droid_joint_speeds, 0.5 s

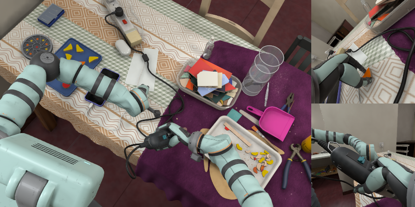R joints 98 58 -101 96 -10 53 114, 446 -25 153, -67 49 -55, 47 86 19, 13, tips 9 14 106, 16 45 102, 4 35 92. L joints 83 44 -82 96 73 -101 138, 582 133 12, 0 0 -100, -88 -48 0, 7, tips 13 -26 104, 13 -53 106, 5 -37 57. Torso joints 171. Base. Camera 126 -202 1155, 38 23 -90, 63 -77 7

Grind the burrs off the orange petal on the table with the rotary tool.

[0.00, 0.00, 0.00, 0.00, 0.00, 0.00, 0.00, 1.00, 0.000, 0.000, 0.000, 0.000, 0.000, 0.000, 0.000, 0.000, 0.000, -0.09, 0.25, 0.04, 0.17, -0.38, 0.76, -1.05, 1.00, 0.000, 0.000, 0.000, 0.000, 0.000, 0.000, 0.000, 0.000, 0.000, -0.001, 0.000, 0.000, 0.000]
